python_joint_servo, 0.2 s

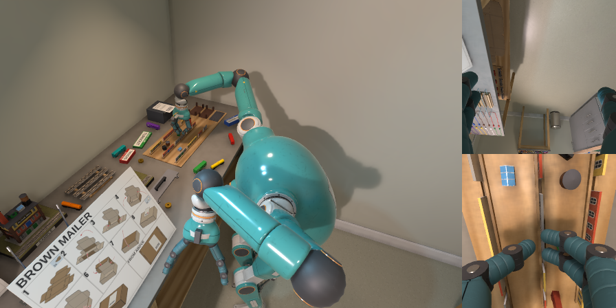R joints 89 115 -62 116 -76 81 -129, 411 -448 68, 7 -4 -100, 90 -42 8, 6, tips 0 -13 143, 12 10 145, -12 10 145. L joints 57 129 3 138 -63 104 -145, 299 381 207, 12 47 -88, -96 27 1, 126, tips 0 75 145, 12 -74 147, -12 -74 147. Torso joints 387. Base. Camera 273 717 866, -9 -77 -63, -100 6 6
right.servo_j([1.552, 2.007, -1.085, 2.025, -1.327, 1.415, -2.243])
right.gripper.move(0.006)
right.move_thumb(0.000, -0.013, 0.143)
right.move_index(0.012, 0.010, 0.145)
right.move_middle(-0.012, 0.010, 0.145)
left.servo_j([1.003, 2.249, 0.052, 2.402, -1.106, 1.822, -2.527])
left.gripper.move(0.126)
left.move_thumb(0.000, 0.075, 0.145)
left.move_index(0.012, -0.074, 0.147)
left.move_middle(-0.012, -0.074, 0.147)
torso.move(0.387)
base.move(0.000, 0.000, 0.000)

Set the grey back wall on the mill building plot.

right.servo_j([1.540, 2.008, -1.095, 2.022, -1.338, 1.394, -2.242])
right.gripper.move(0.012)
right.move_thumb(0.000, -0.016, 0.146)
right.move_index(0.012, 0.015, 0.147)
right.move_middle(-0.012, 0.015, 0.147)
left.servo_j([1.004, 2.249, 0.051, 2.402, -1.106, 1.822, -2.527])
